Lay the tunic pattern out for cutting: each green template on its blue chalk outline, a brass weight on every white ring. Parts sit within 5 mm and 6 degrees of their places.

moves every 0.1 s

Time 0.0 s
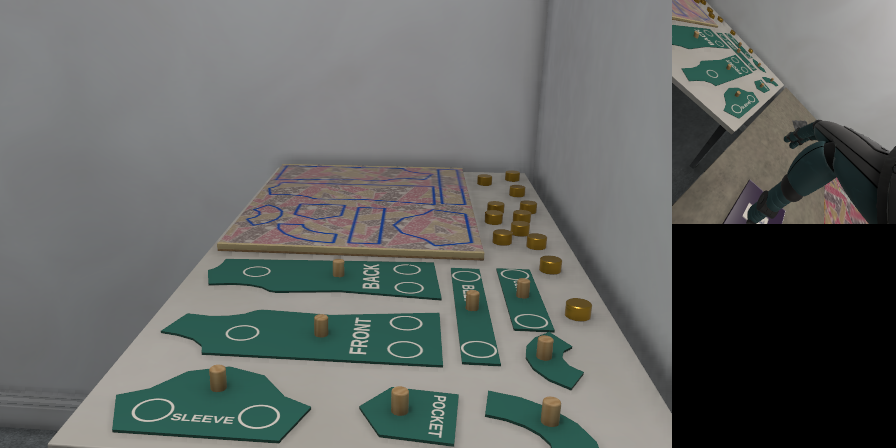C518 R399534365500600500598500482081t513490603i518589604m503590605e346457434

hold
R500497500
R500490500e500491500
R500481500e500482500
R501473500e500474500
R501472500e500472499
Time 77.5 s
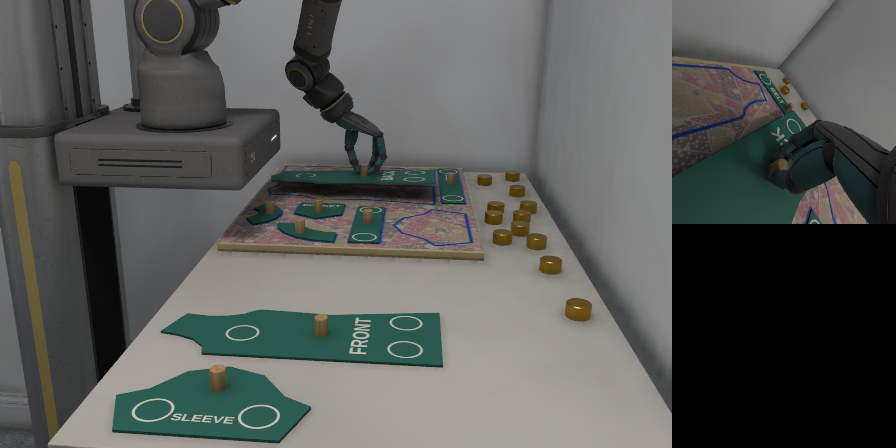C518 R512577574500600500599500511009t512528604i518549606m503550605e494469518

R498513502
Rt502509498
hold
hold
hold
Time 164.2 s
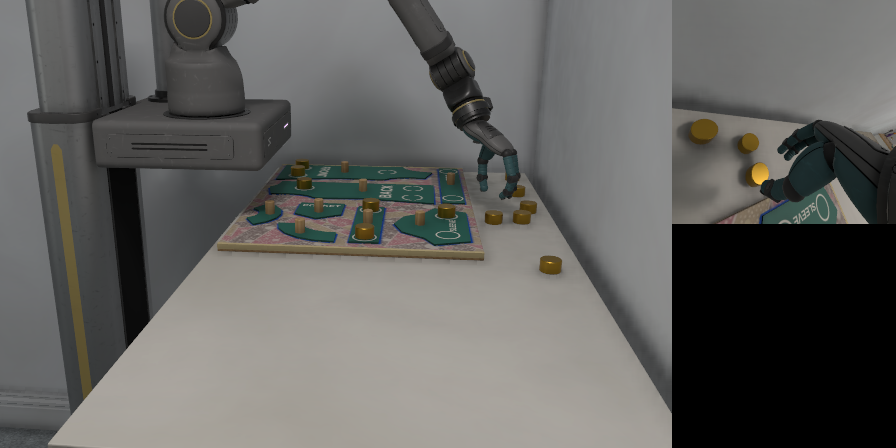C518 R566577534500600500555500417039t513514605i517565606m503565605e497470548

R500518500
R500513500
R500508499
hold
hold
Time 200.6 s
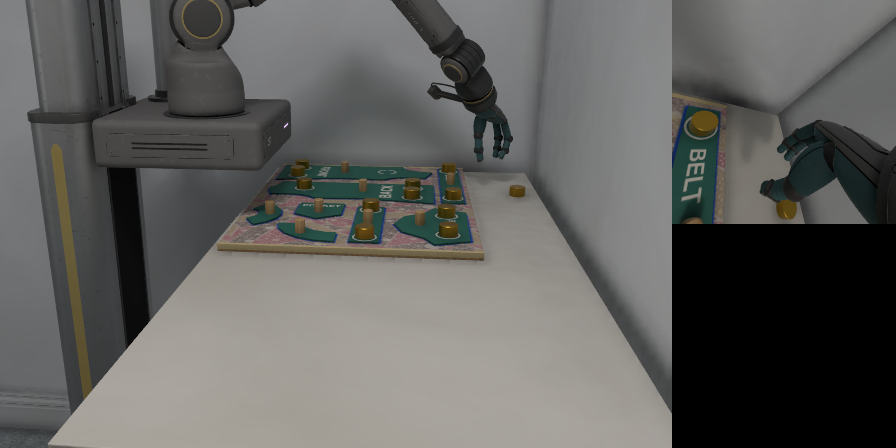C518 R575573592500600500579500561040t513513605i518566606m503565605e500475564

R533520458500506500500
R525520468500505500500
R515515480
R508509490
hold
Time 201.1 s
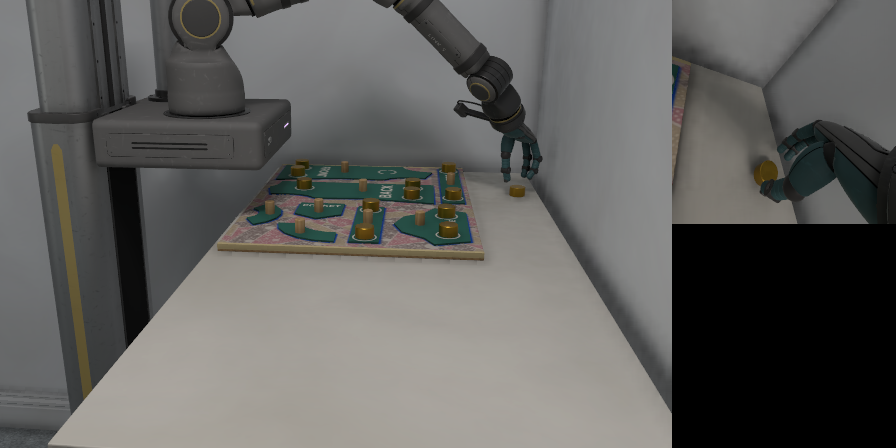C518 R587581578499600500583500555040t513513605i518566606m503565605e505486560

hold
R500500499
hold
hold
R500504500
R500509500
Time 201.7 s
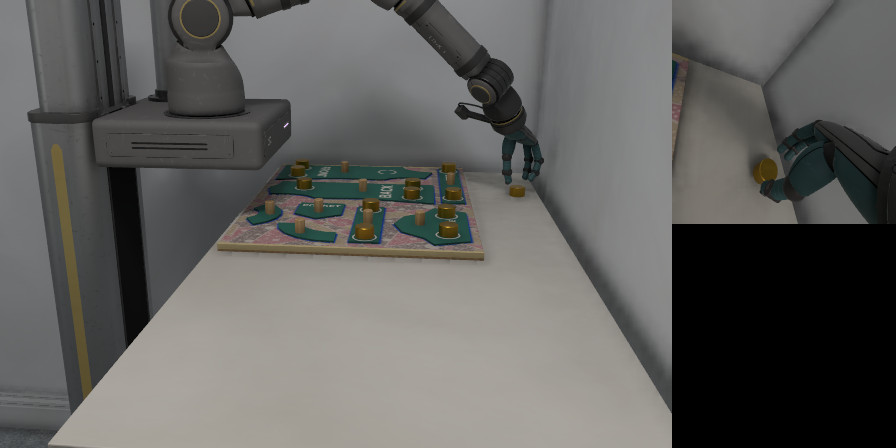C518 R587582577500600500583500555040t513513605i518566606m503565605e505486560

R500514500
R500515499t500504500i499496500m500497500
R499513499t500506500i499494500m500495500
R500509499t500507500i500493500m500495500
Rt500506500i500493500m500494500
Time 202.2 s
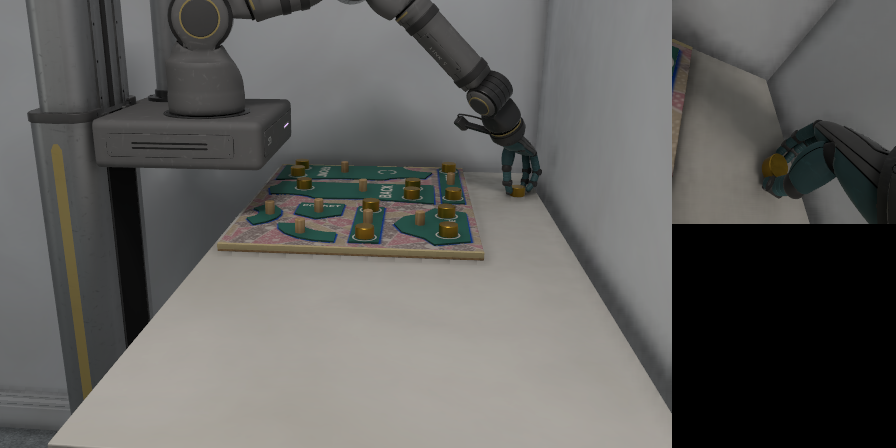C518 R587587577500600500583500555028t513519605i518560606m503560605e506490559

Rt500506500i500493500m500494500
Rt500501499i500498499m500494499
Rt500502499i500496499m500499500
Rt500508498i500493498m500499499
R500497499t501513497i500491498m500498499
R499491500t501516496i499490497m500496498
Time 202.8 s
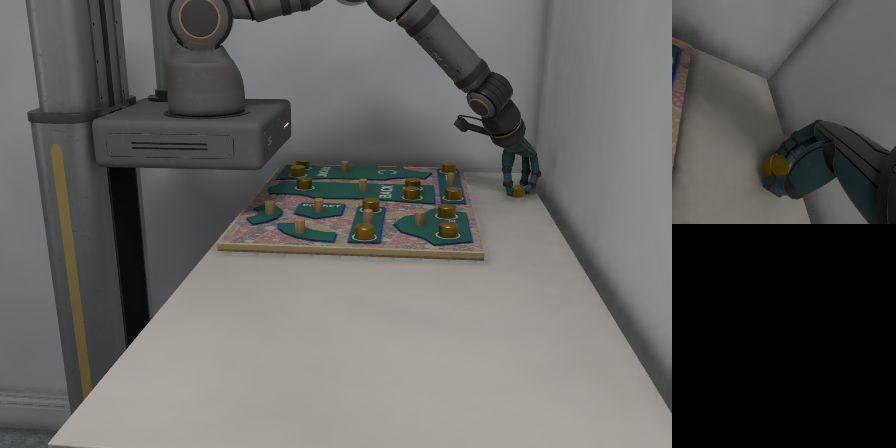C518 R587587577500600500583500555025t512519605i518557606m503557605e506490559

R500485500
R500480500
R500479499t502514497
R500483499i500490498
hold
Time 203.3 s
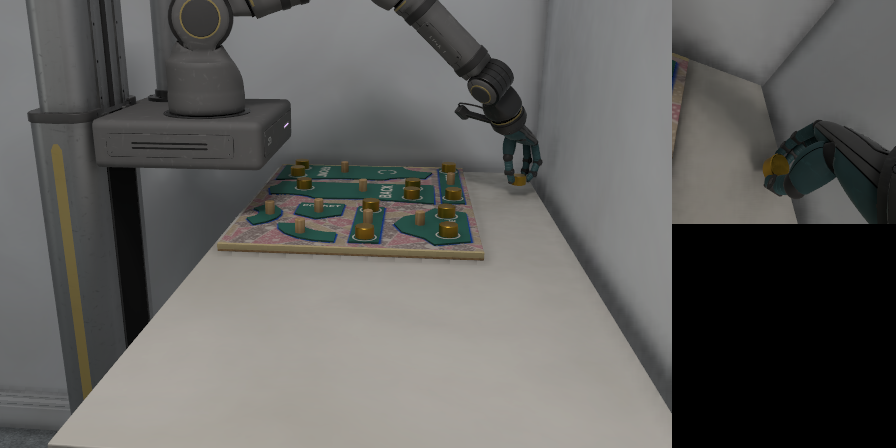C518 R587581577500600500583500555023t512520605i518557606m503556605e505486560

hold
hold
hold
R496491501
R492484504500501500500
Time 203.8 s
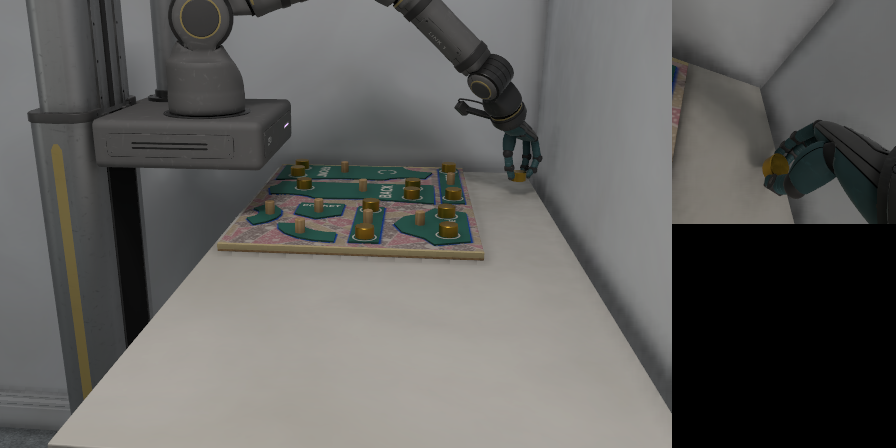C518 R587579577500600500583500555023t512521605i519557606m503556605e505485560

R480480511500503499500
R467481518500506500500e481463504
R454485524500508500500e477458499
R445491527500509501500
R448496525500508501500e487476458
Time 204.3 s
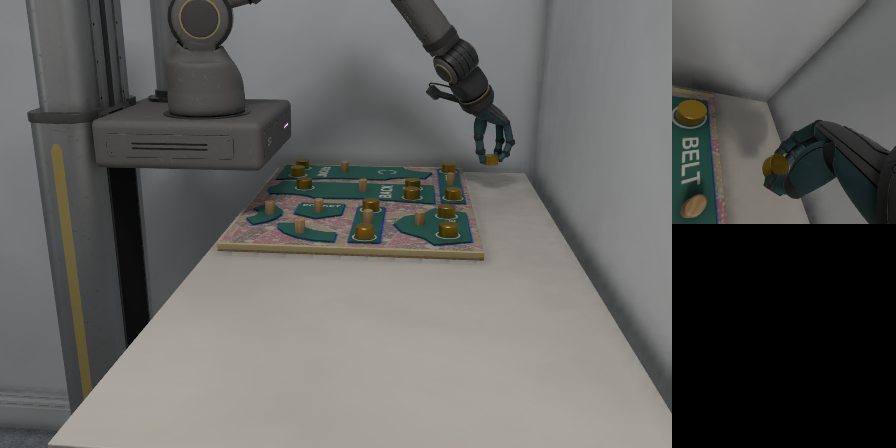C518 R575573585501600501587499548023t512521605i519557606m503556605e498471560

R456497521499506501500e493490447
R466495517500505500500i499489497e496498452
R471493517500504499500e496499468
R465496520501505500500e496499479
R456498525501507500500e497498487
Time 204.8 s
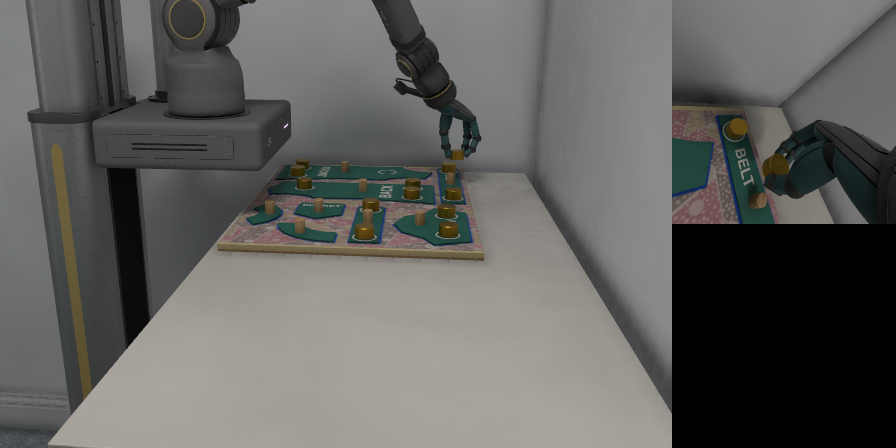C518 R558572593500600500591500540023t512521605i518557606m503556605e495469543

R446500530501508500500e498498495
R441501533500509500500e499498504
R440504533500510500500e503501511
R441508532500510500500
R448514527500508500500
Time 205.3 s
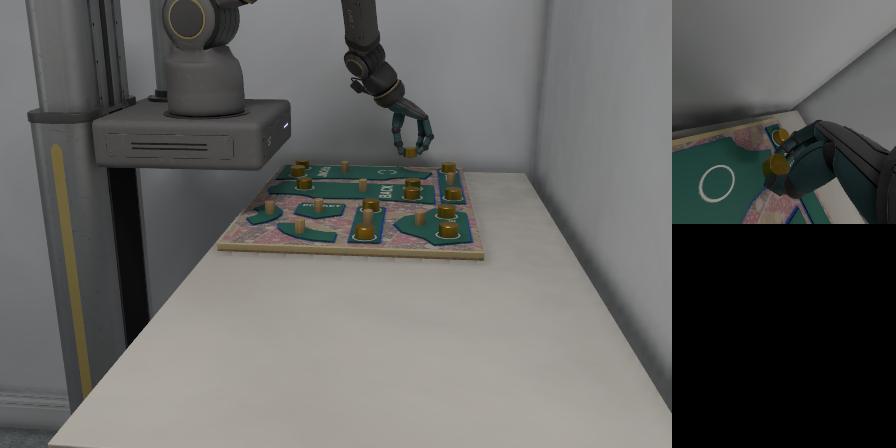C518 R537573605500600500596500529023t512521605i518557606m503556605e496468544

R459521521500506500500
R473523513500504500500
R485523506
R494517502
R498511500
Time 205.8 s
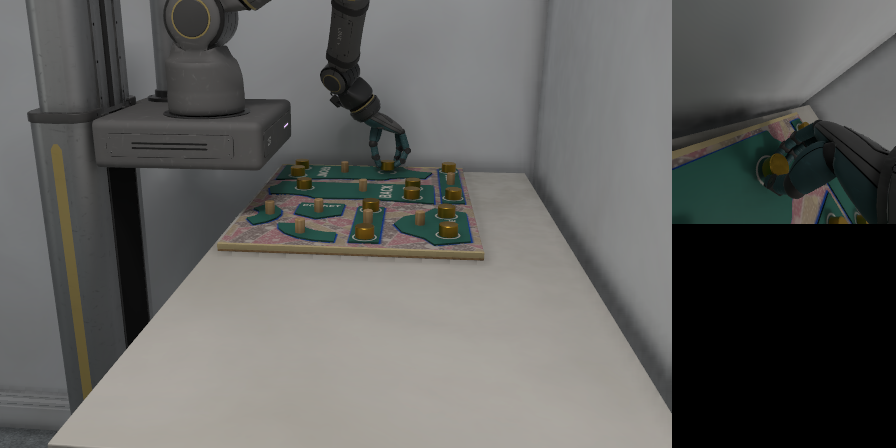C518 R526582611500600500597500524023t512521605i518557606m503556605e501475550

R500506500
Rt503513497m501497500
Rt501506499i499495499m500499500
R500499499t499500500i500501500m500500499
Rt499499500m500501500
